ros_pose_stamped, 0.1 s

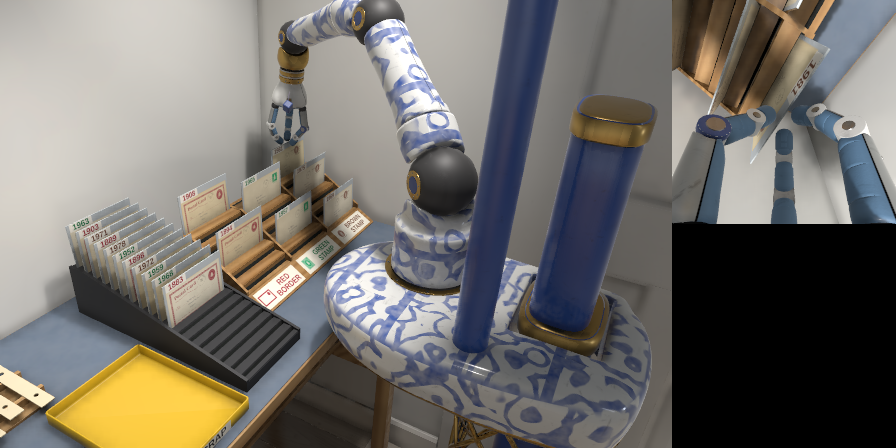R 576 -315 215, 10 0 -100, 100 0 10, 17, tips 0 -18 147, 15 8 146, -14 8 146. Base. Camera -192 815 704, 42 -77 -47, -87 -49 3
pose: {position: {x: 0.5757, y: -0.3145, z: 0.2154}, orientation: {x: 0.705, y: 0.707, z: 0.034, w: 0.034}}
gripper: {position: 0.0175}
thumb: {thumb_x: 0.0000, thumb_y: -0.0175, thumb_z: 0.1467}
index: {index_x: 0.0146, index_y: 0.0083, index_z: 0.1465}
middle: {middle_x: -0.0138, middle_y: 0.0081, middle_z: 0.1463}
base: {forward: 0.0000, left: 0.0000, turn_left: 0.000}

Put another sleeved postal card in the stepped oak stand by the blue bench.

pose: {position: {x: 0.5698, y: -0.2924, z: 0.2461}, orientation: {x: 0.705, y: 0.707, z: 0.034, w: 0.034}}
gripper: {position: 0.0186}
thumb: {thumb_x: 0.0000, thumb_y: -0.0171, thumb_z: 0.1467}
index: {index_x: 0.0149, index_y: 0.0084, index_z: 0.1463}
middle: {middle_x: -0.0146, middle_y: 0.0084, middle_z: 0.1465}
base: {forward: 0.0000, left: 0.0002, turn_left: 0.000}
